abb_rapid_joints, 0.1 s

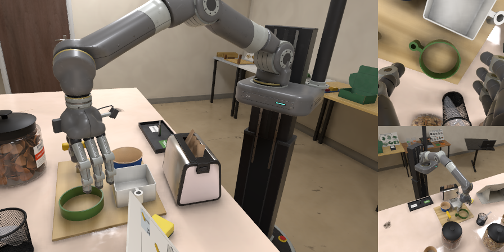R joints 23 62 11 55 -31 75 -113, 755 -220 130, 0 0 -100, 20 98 0, 131, tips 0 -78 176, 30 76 178, 0 76 178, -30 76 178. Torso joints 915. Base. Camera 1087 339 527, -75 -53 -40, -59 80 6
MoveAbsJ [22.8,61.5,10.9,55.4,-31.5,75.0,-112.6], vmax, fine, tool0;
g_MoveTo 130.9;
Set_thumb [0.0,-78.0,175.9];
Set_index [30.3,76.2,177.6];
Set_middle [0.0,76.2,177.6];
Set_ring [-30.3,76.2,177.7];
Set_torso [915.3];
Set_base [0.0,0.0,0.0];

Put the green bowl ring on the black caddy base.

MoveAbsJ [22.5,63.8,10.7,54.0,-31.6,74.1,-112.3], vmax, fine, tool0;
g_MoveTo 131.7;
Set_thumb [0.0,-78.7,175.9];
Set_index [30.3,76.8,177.6];
Set_middle [0.0,76.8,177.6];
Set_ring [-30.3,76.8,177.6];
